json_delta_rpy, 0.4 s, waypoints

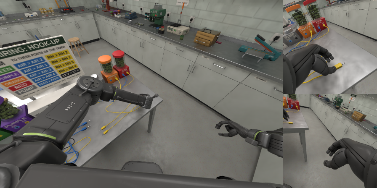R 328 -399 140, 3 37 -93, 100 -9 0, 21, tips 12 23 104, 20 57 105, 5 56 105, -8 33 56, -18 33 51. L 565 0 48, 24 -29 -93, -76 -65 0, 21, tips 12 -22 104, 20 -56 106, 5 -56 105, -9 -34 56, -18 -33 50. Base. Head 4 50. Camera 130 3 650, 64 4 -77, 7 -100 0

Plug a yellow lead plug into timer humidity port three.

{"right": {"position": {"x": 0.2, "y": 0.0, "z": -0.2}, "rotation": {"roll": 0.1, "pitch": 0.1, "yaw": 0.0}, "thumb": {"thumb_x": 0.1, "thumb_y": 0.1, "thumb_z": 0.0}, "middle": {"middle_x": 0.0, "middle_y": 0.7, "middle_z": 0.2}, "ring": {"ring_x": 0.0, "ring_y": 0.0, "ring_z": -0.1}, "little": {"little_x": 0.2, "little_y": -0.1, "little_z": 0.0}}, "left": {"position": {"x": 8.2, "y": -11.5, "z": -34.4}, "rotation": {"roll": -0.1, "pitch": -0.2, "yaw": 0.0}, "grip": 0.15, "thumb": {"thumb_x": 0.0, "thumb_y": -4.0, "thumb_z": 0.0}, "index": {"index_x": 0.0, "index_y": 6.4, "index_z": -0.6}, "middle": {"middle_x": 0.0, "middle_y": 5.0, "middle_z": 0.0}, "ring": {"ring_x": 0.0, "ring_y": -0.1, "ring_z": 0.1}, "little": {"little_x": 0.3, "little_y": 0.1, "little_z": -0.1}}, "base": {"forward": 0.1, "left": 0.0, "turn_left": 0.0}}
